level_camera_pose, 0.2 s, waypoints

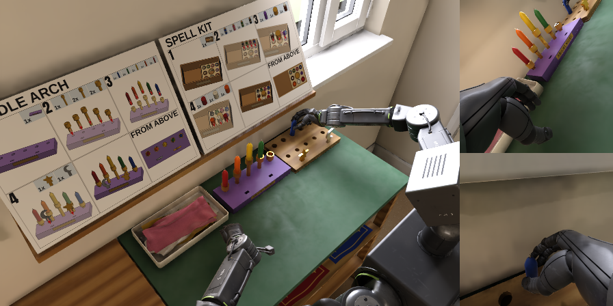R 262 1012 1141, -67 74 2, 4 1 100, 28, tips 13 19 105, 20 60 105, 5 59 105, -8 34 55, -18 33 50. L 19 1022 608, -4 99 16, 23 17 -96, 38, tips 13 -14 105, 18 -64 105, 3 -64 105, -10 -65 102, -23 -67 92. Base. Camera 1091, 0 72 70, 100 0 0
R566753535433574502504501600028t500500500i500500500m500500500r500500500l500500500 L505756402496599516523517404038t500500500i500500500m500500500r500500500l500500500 B500500500

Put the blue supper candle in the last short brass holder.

R566753535433574502504501600026t500502500m500499500 Lr500501500
